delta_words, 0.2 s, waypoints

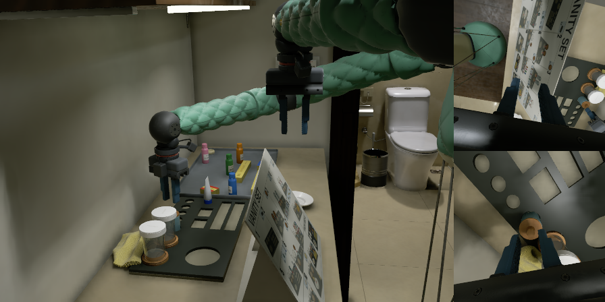R -180 507 1151, 0 100 0, 81 0 -58, 28. L 131 238 873, 1 100 0, -98 1 20, 30. Base. Camera 620, -1 31 95, 100 4 0

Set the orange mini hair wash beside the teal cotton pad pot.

R right 11 up 29 away 30 open 3 L right 0 tipaway 0 B500500500
